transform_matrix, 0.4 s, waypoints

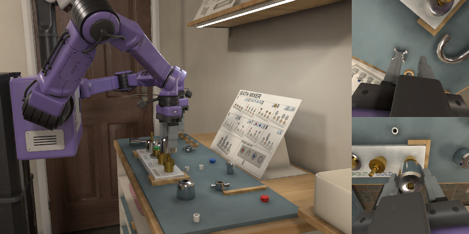R 422 -159 134, -1 0 -100, 25 -97 0, 51. L 513 117 124, 0 0 -100, -49 87 0, 35. Base. Camera 226 -1140 395, 22 96 -17, 98 -22 -1
right matrix: 0.969 0.248 -0.005 0.422 0.248 -0.969 -0.002 -0.159 -0.005 0.001 -1.000 0.134; gripper: 0.051
left matrix: -0.872 -0.490 -0.005 0.513 -0.490 0.872 0.001 0.117 0.004 0.003 -1.000 0.124; gripper: 0.035
base: 0.000 0.000 0.000

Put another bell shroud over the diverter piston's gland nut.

right matrix: 0.969 0.248 -0.005 0.422 0.248 -0.969 -0.001 -0.160 -0.005 -0.001 -1.000 0.100; gripper: 0.041
